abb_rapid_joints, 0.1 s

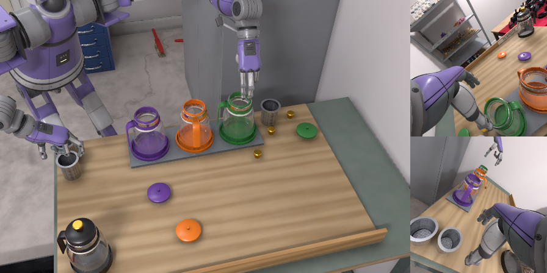R joints 106 84 -76 127 99 -56 -16, 411 -228 168, 1 0 -100, 55 83 0, 84, tips 15 -2 125, 24 98 126, 6 96 125, -10 40 66. L joints 135 56 -100 74 111 -61 -23, 621 301 248, 0 0 -100, -80 61 0, 89, tips 15 5 125, 24 -99 125, 6 -99 125, -10 -41 65. Torso joints 399. Base. Camera 1281 -475 1125, -49 46 -74, 68 73 0
T_ROB_R: MoveAbsJ [106.4,83.5,-76.4,127.1,98.8,-55.8,-15.9], vmax, fine, tool0;
T_ROB_R: g_MoveTo 84.4;
T_ROB_R: Set_thumb [15.1,-2.3,124.6];
T_ROB_R: Set_index [23.7,97.6,125.7];
T_ROB_R: Set_middle [6.2,96.4,125.1];
T_ROB_R: Set_ring [-10.0,40.1,65.8];
T_ROB_L: MoveAbsJ [134.7,55.8,-100.0,73.7,111.0,-61.0,-22.7], vmax, fine, tool0;
T_ROB_L: g_MoveTo 88.8;
T_ROB_L: Set_thumb [15.4,5.1,124.6];
T_ROB_L: Set_index [23.7,-98.7,125.5];
T_ROB_L: Set_middle [5.7,-98.7,124.9];
T_ROB_L: Set_ring [-10.0,-40.7,65.5];
Set_torso [398.8];
Set_base [0.0,0.0,0.0];

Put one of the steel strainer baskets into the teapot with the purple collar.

T_ROB_R: MoveAbsJ [102.4,83.2,-77.8,128.5,103.5,-54.7,-30.5], vmax, fine, tool0;
T_ROB_R: g_MoveTo 85.6;
T_ROB_R: Set_thumb [15.2,-3.6,124.4];
T_ROB_R: Set_index [23.9,97.1,125.2];
T_ROB_R: Set_middle [6.2,96.8,125.2];
T_ROB_R: Set_ring [-10.0,40.1,66.2];
T_ROB_L: MoveAbsJ [135.4,56.0,-100.5,74.8,109.2,-60.5,-19.1], vmax, fine, tool0;
T_ROB_L: g_MoveTo 89.4;
T_ROB_L: Set_thumb [15.5,5.1,124.6];
T_ROB_L: Set_index [23.7,-99.4,125.4];
T_ROB_L: Set_middle [5.7,-98.9,124.9];
T_ROB_L: Set_ring [-9.9,-40.7,65.0];
Set_base [0.0,0.2,0.0];
